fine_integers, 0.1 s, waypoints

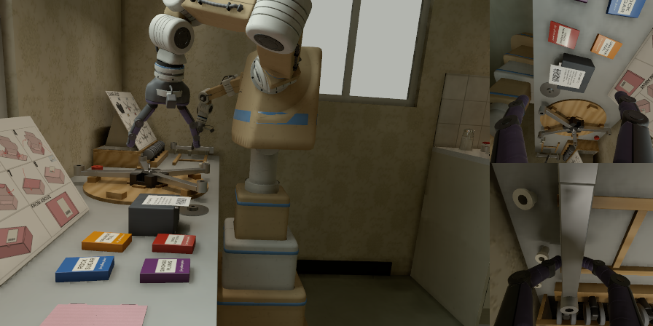R 312 -724 843, 26 0 -97, 0 100 0, 23, tips 0 -20 145, 0 20 146. L 289 391 1019, 9 -30 -95, 96 28 0, 126, tips 0 75 146, 0 -74 147. Base. Camera 166 1148 1125, -8 -98 -19, -100 7 6
31248,-72441,84309,-57,28793,42,2280,0,-1955,14461,0,1985,14555,28935,39089,101900,17282,22996,-2731,12610,0,7455,14602,0,-7405,14655,0,0,0

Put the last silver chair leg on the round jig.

31214,-72383,84844,-65,28830,67,818,0,1106,12761,0,-2537,11753,28953,39075,101893,17408,22929,-2760,12610,0,7455,14602,0,-7405,14655,6,-27,2
